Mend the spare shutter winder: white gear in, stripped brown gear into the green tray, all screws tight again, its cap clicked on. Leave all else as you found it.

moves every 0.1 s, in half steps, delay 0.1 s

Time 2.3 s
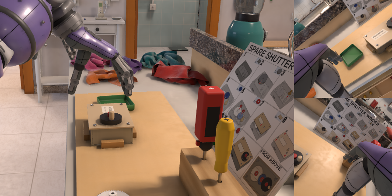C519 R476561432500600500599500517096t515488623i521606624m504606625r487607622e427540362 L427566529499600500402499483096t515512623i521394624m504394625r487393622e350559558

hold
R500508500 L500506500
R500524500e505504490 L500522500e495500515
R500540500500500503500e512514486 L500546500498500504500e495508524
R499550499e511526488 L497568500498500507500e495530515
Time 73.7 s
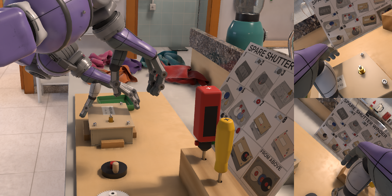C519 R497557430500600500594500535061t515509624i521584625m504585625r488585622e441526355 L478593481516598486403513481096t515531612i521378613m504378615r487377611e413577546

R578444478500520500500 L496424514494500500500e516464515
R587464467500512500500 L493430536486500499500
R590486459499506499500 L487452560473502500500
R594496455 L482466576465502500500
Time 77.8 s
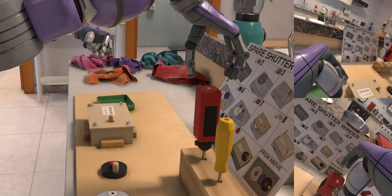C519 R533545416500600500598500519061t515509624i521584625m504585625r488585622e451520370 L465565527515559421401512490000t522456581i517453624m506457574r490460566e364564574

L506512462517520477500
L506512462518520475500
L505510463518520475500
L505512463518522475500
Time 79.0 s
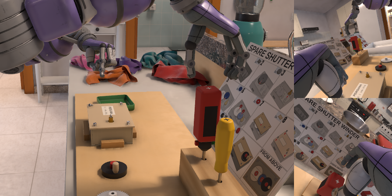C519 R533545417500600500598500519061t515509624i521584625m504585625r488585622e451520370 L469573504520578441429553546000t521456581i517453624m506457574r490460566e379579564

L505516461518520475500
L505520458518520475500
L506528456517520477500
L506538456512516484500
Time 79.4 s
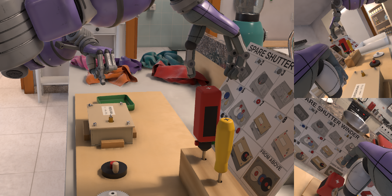C519 R533545417500600500598500520061t515509624i521584625m504585625r488585622e451520370 L471578495527582450449557565000t521456581i517453624m506457574r490460566e385583558

L506544462508510490500
L506546468
L504544475
L502538482
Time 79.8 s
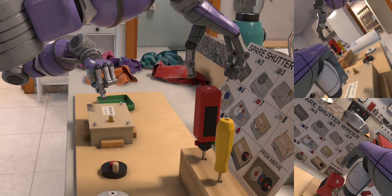C519 R533545416500600500598500519061t515509624i521584625m504585625r488585622e451520370 L472586488529583452457556571000t521456581i517453624m506457574r490460566e387586555

L502532490
L500526497
L500522500
L500512500
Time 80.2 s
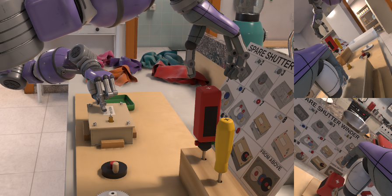C519 R533545417500600500598500520061t515509624i521584625m504585625r488585622e451520370 L473593485529583452457556571000t521456581i517453624m506457574r490460566e386589552

hold
L500506500
hold
hold
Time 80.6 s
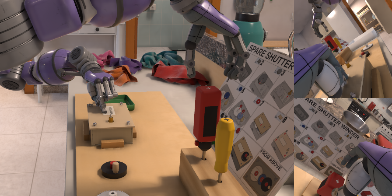C519 R533545417500600500598500520061t515509624i521584625m504585625r488585622e451520370 L473594485529582452457557571000t521456581i517453624m506457574r490460566e385589552

hold
hold
Li500499500
L499506499
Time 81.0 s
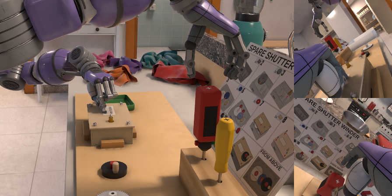C519 R533545416500600500598500520061t515509624i521584625m504585625r488585622e451520370 L473594485529583452457557571000t521456581i517453624m506457574r490460566e385589552

L496506496
L495506494i500497501
L493506493i500498501
L493506493i499497501
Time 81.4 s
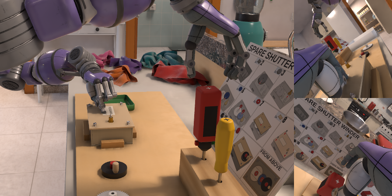C519 R533545417500600500598500520061t515509624i521584625m504585625r488585622e451520370 L472594485529583452457556571000t521456581i517452624m506457574r490460566e385589552

L496506493500500500500i499499500
L497506494
hold
Li500498501
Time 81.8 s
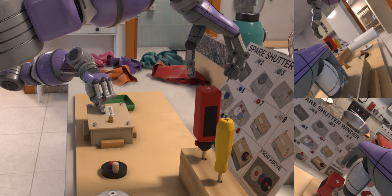C519 R533545417500600500598500520061t515509624i521584625m504585625r488585622e451520370 L472594484530582452457557570000t521456581i517451625m506457574r490460566e384590552

Li499497501
Li500498501
L499504499i500501500
L501504501
L503504503i500503499
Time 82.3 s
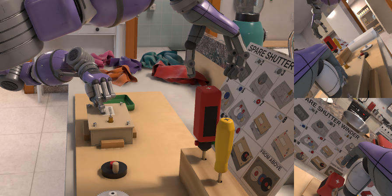C519 R533545417500600500598500520061t515509624i521584625m504585625r488585622e451520370 L471594484530582452457557570000t521456581i517450625m506457574r490460566e384590552

L505504506
L507504507i501503499
L507504507i501504499
L507504507
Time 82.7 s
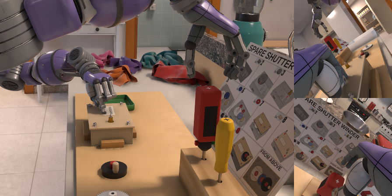C519 R533545416500600500598500519061t515509624i521584625m504585625r488585622e451520370 L472594485529582451457557570000t521456581i517450625m506457574r490460566e385590552

L507504507
L508504509i500504499
L507506510
L507506510i500504499
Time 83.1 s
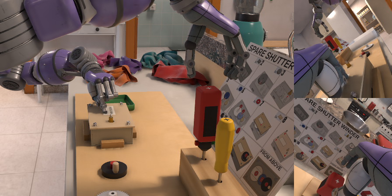C519 R533545416500600500598500520061t515509624i521584625m504585625r488585622e451520370 L473594485529582451457557570000t521456581i517451625m506457574r490460566e385589552

hold
L505504506
hold
hold
